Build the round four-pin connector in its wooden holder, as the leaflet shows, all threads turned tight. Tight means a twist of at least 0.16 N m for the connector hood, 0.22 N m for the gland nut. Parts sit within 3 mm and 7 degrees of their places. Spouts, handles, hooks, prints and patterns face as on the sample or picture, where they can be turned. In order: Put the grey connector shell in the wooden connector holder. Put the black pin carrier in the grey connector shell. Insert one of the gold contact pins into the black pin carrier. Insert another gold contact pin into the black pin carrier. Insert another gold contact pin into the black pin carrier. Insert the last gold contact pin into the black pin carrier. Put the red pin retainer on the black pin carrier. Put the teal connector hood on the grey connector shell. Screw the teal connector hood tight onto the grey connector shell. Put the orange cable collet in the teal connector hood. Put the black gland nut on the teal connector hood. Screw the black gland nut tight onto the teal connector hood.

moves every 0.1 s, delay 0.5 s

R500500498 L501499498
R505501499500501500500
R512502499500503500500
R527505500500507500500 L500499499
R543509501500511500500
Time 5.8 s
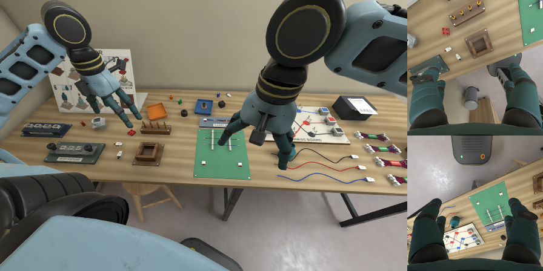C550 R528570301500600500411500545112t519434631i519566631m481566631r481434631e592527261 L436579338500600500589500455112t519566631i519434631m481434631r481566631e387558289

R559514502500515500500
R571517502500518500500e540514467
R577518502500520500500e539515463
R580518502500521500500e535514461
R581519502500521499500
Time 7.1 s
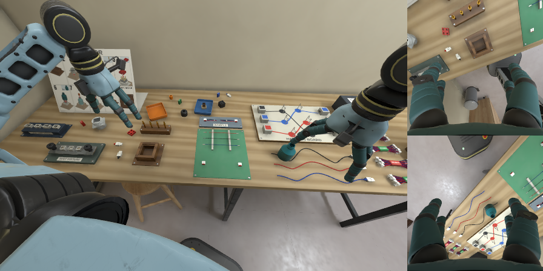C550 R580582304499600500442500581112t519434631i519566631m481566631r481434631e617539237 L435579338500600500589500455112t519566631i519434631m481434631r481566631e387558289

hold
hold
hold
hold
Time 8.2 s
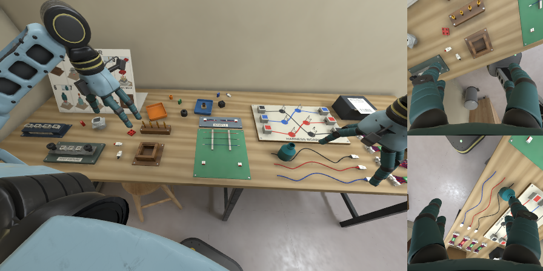C550 R595586305500600500453500589112t519434631i519566631m481566631r481434631e619541233 L435579338500600500589500455112t519566631i519434631m481434631r481566631e387558289

B504503512
R500500499 L500500499 B507506523
B511510535
B514513546
B517516556
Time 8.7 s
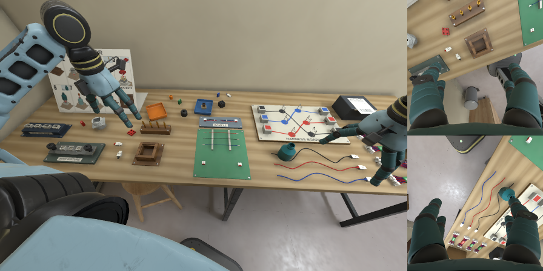C550 R595585305500600500453500589112t519434631i519566631m481566631r481434631e619541233 L435579338500600500589500455112t519566631i519434631m481434631r481566631e387558289

B519518564
B520520570
B521522575
B523523578
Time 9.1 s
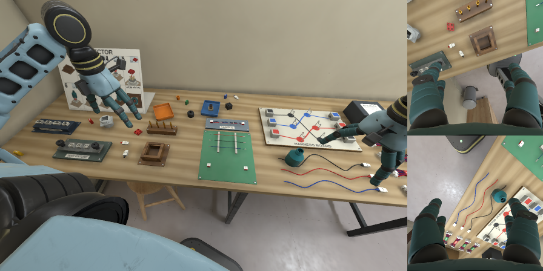C550 R595585305500600500453500588112t519434631i519566631m481566631r481434631e618541237 L435579338500600500589500455112t519566631i519434631m481434631r481566631e385557289

B524523580
B523523579
B522523577
B521521572
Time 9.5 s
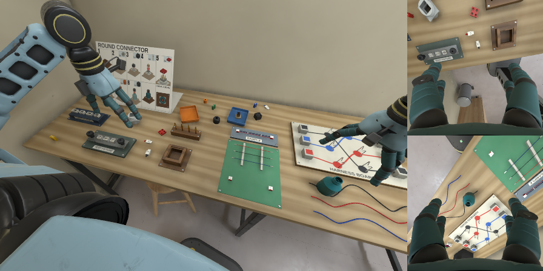C550 R595586305500600500453500589112t519434631i519566631m481566631r481434631e618541238 L435579338500600500589500455112t519566631i519434631m481434631r481566631e384558287

B519519567
B517517559
B515514550
B512511540
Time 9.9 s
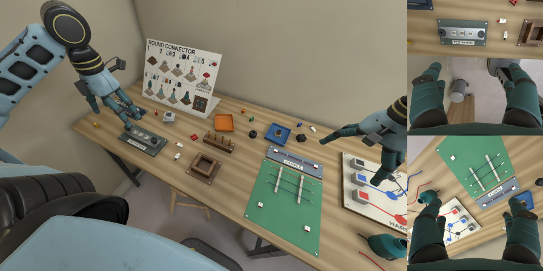C550 R595586305500600500453500589112t519434631i519566631m481566631r481434631e618541237 L435579338500600500589500455112t519566631i519434631m481434631r481566631e384558287

B509508529
B506505518
hold
hold
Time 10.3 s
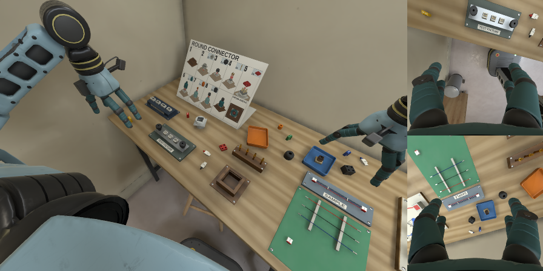C550 R595585304500600500453500589112t519434631i519566631m481566631r481434631e619541235 L435579338500600500589500455112t519566631i519434631m481434631r481566631e386558287

hold
hold
hold
L507501503t500498500i500502500m500502500r500498500
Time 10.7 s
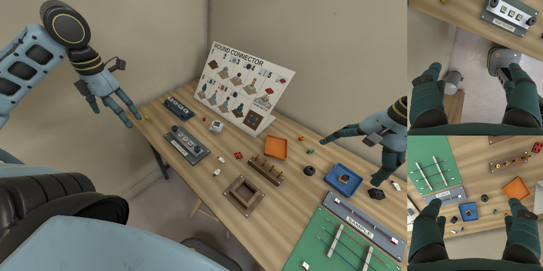C550 R595585304500600500453500589112t519434631i519566631m481566631r481434631e620541232 L436579338500600500589500455112t519566631i519434631m481434631r481566631e387558288

L517502507500501500500t500488500i500512500m500512500r500488500
L535505514500502500500i500512500m500512500
L551508522500503500500t500489500i500511500m500511500r500489500
L565511528500504500500t500489500i500511500m500511500r500489500e531463545
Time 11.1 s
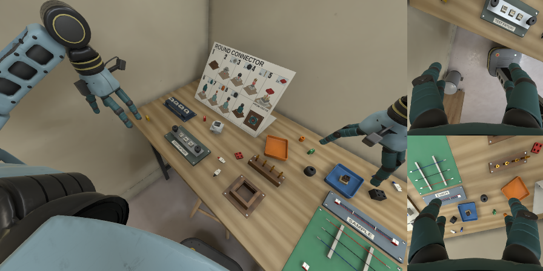C550 R595585305500600500453500589112t519434631i519566631m481566631r481434631e619541233 L435579338500600500589500455112t519566631i519434631m481434631r481566631e387558289

L573512532501505500500t500489500i500511500m500511500r500489500e540451547
L576512534501505499500t500489500i500511500m500511500r500489500e550444545
L576513535502504499500t500490500i500511500m500511500r500489500e559448542
L577518535502504499500t500496500i500504500m500504500r500496500e569454539
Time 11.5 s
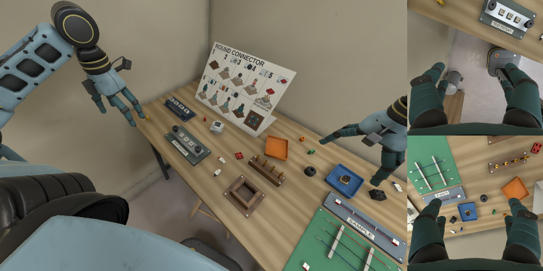C550 R595585305500600500453500589112t519434631i519566631m481566631r481434631e619541233 L442580341500600499589500454095t519555631i519444631m481444631r481556631e391553296

L578525536502504499500t500496500i500504500m500504500r500496500e577466537
L579536536502505499500t500497500i500505500m500505500r500495500e583484536
L579545536502505499500t500486498i500521497m500521497r500479497e585503533
L574550532502505498500t500495499i500508499m500508499r500492499e581517527
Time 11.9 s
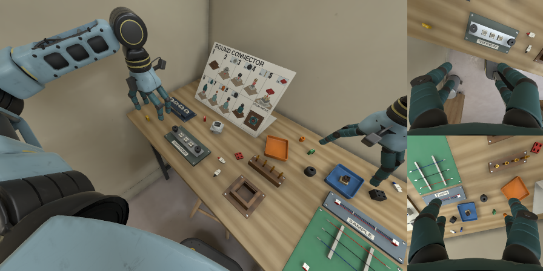C550 R595585305500600500453500589112t519434631i519566631m481566631r481434631e619541232 L465585352499600498586500449072t519543631i519455631m481455631r481545631e405537311

L555540523t500502500i500498500m500498500r500502500e561518517
L532524511e535512508
Le514504502
hold
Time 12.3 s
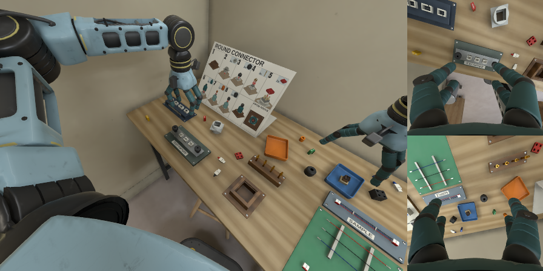C550 R595585305500600500453500589112t519434631i519566631m481566631r481434631e619541232 L490593364498600498584501445060t519538631i519461631m481461631r481539631e431529323

Lt500501500
L499500500
hold
hold
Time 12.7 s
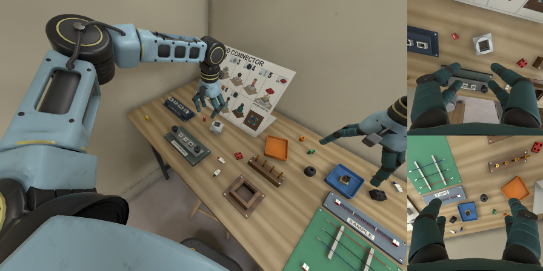C550 R595586304500600500453500589112t519434631i519566631m481566631r481434631e618541232 L506605371499600499582500442056t519536631i519464631m481464631r481536631e445533327

L497499499 B500500498
L495499500 B499500496
L492499501500499500500 B499499494
L490499501500498500500 B499499493
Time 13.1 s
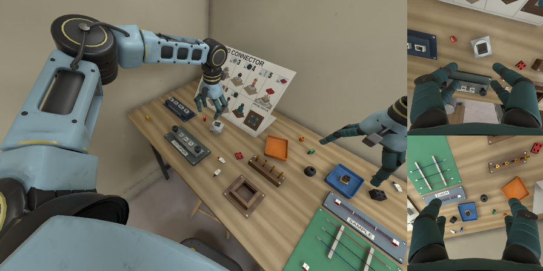C550 R595585304500600500453500589112t519434631i519566631m481566631r481434631e619541232 L507606371500600500581500442059t519538631i519462631m481462631r481538631e446533327

L487499501500497500500 B499499491
L485500502500497500500 B498499489
L482500503500497500500 B498499487
L480499503500497500500 B498499486
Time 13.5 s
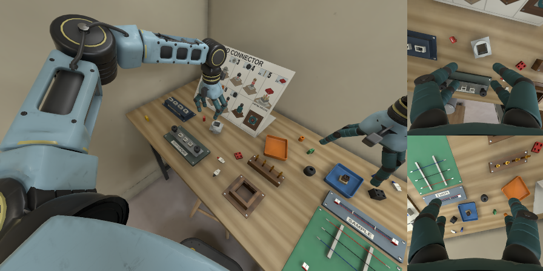C550 R595585304500600500453500589112t519434631i519566631m481566631r481434631e619541232 L506606372500600500581500442059t519538631i519462631m481462631r481538631e445533327

L478499503500496500500 B497499484
L476499504500495500500 B497498483
L474499503500495500500 B497498482
L472499503500495500500 B497498481
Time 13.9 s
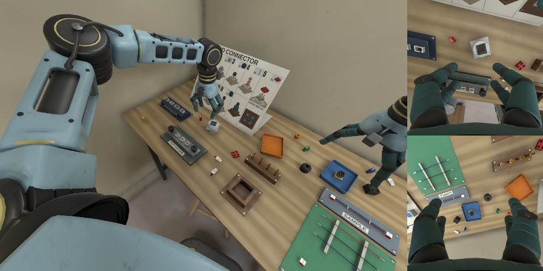C550 R595585304500600500453500589112t519434631i519566631m481566631r481434631e619541231 L502606372500600500583500444059t519538631i519462631m481462631r481538631e442533327

L470500503500495500500 B497498479
L468500503500494500500 B497498478
L467499502500494500500 B496498477
L466499502500494501500 B496498476
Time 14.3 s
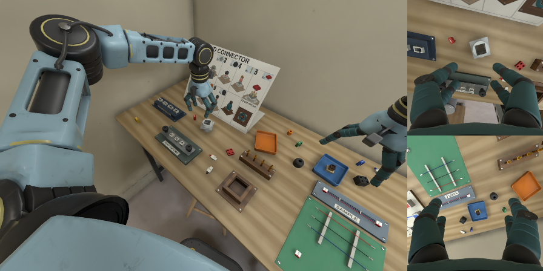C550 R595585304500600500453500589112t519434631i519566631m481566631r481434631e619541231 L495606374501600500586500448059t519538631i519462631m481462631r481538631e437532326

L465499501500494501500 B496498476
L465499501500494501500 B496498476
L464500501500493500500 B496498476
L464500500500493500500 B496498475
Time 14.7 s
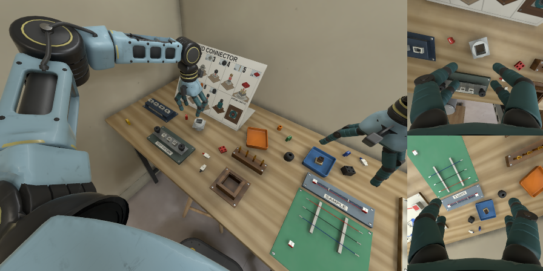C550 R595585304500600500453500589112t519434631i519566631m481566631r481434631e619541231 L485606375501600500589499453059t519538631i519462631m481462631r481538631e430533324

L464500499500493500500 B496498475
L464499498500493500500 B496497475
L464499497500494501500 B496497476
L465499497500494501500 B496498476
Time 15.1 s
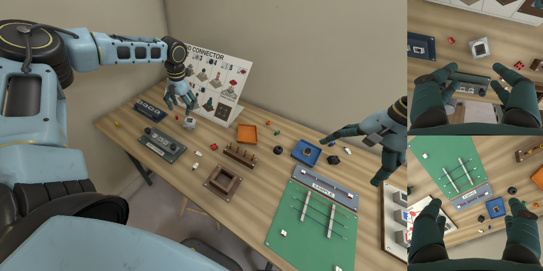C550 R595585304500600500453500589112t519434631i519566631m481566631r481434631e619541231 L474606376500600500592500460059t519538631i519462631m481462631r481538631e422533321

L466499496500494501500 B496498477
L467500496500494500500 B497498478
L468500495500494500500e481512488 B497498479
L470500495500494500500e482513488 B497498479
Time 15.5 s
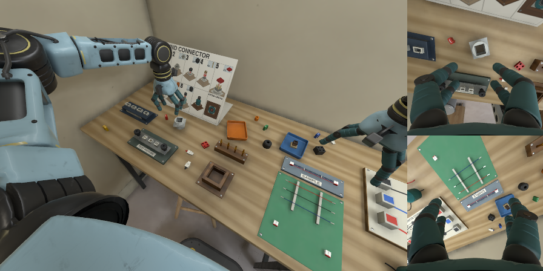C550 R595585304500600500453500589112t519434631i519566631m481566631r481434631e619541231 L462606376501600500594499467059t519538631i519462631m481462631r481538631e414535317

L472499495500495500500 B497498480
L474499494500495501500 B497499482
L476499494500496501500 B497499484
L477499495500496501500 B497499485
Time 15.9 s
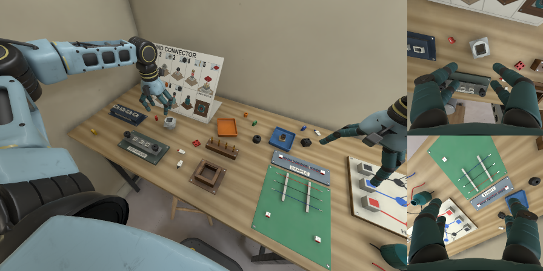C550 R595585305500600500453500589112t519434631i519566631m481566631r481434631e619541231 L451606375501600500596499474059t519538631i519462631m481462631r481538631e407538313

L479500495500496500500 B498498486
L482499495 B498499488
L485500495500497500500 B498499490
L487499496 B499499491
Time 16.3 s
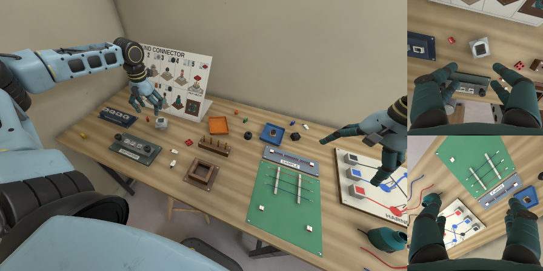C550 R595585305500600500453500589112t519434631i519566631m481566631r481434631e619541232 L442606374501600500598499479059t519538631i519462631m481462631r481538631e401542309

L489499496500498501500 B499499493
L493499497500498501500 B499500495
L495499498
hold
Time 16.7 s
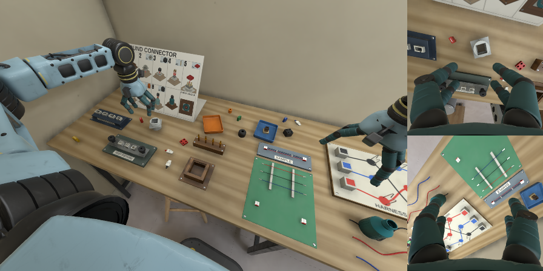C550 R595585305500600500453500589112t519434631i519566631m481566631r481434631e619541232 L436606373501600500599499483059t519538631i519462631m481462631r481538631e398545305

hold
hold
hold
hold
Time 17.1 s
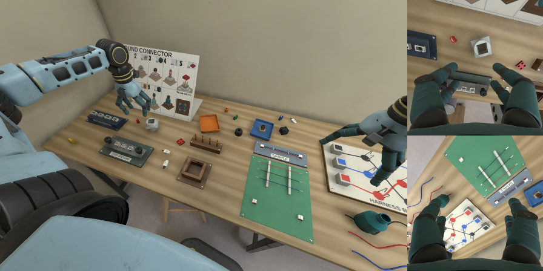C550 R595585305500600500453500589112t519434631i519566631m481566631r481434631e619541232 L432606372500600500599500486059t519538631i519462631m481462631r481538631e396547304

hold
hold
hold
hold
L501498497
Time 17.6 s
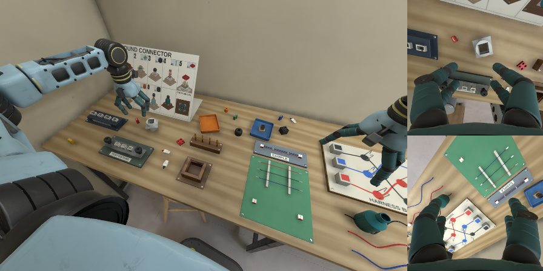C550 R595585305500600500453500589112t519434631i519566631m481566631r481434631e619541232 L432606372500600500599500486059t519538631i519462631m481462631r481538631e396547304

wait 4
L502501500t500495500i500505500m500505500r500495500
L504503503
L508510507t500495500
L512518511t500496499i500505499m500505499r500495499
L515525514t500487497i500520495m500520495r500480495
L516530515t500495500i500509499m500509499r500491499
